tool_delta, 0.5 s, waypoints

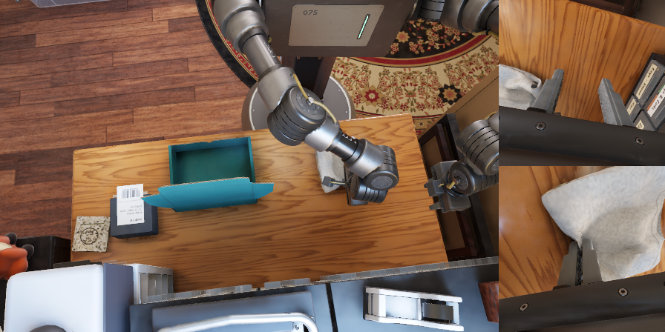R 262 1132 288, -3 95 30, -10 -31 95, 4. L 440 978 212, 0 100 -1, 11 -1 -99, 46. Base. Camera 1160, -3 96 29, 100 3 0

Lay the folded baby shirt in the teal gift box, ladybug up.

R517620357536500500496 L500500500 B500500500
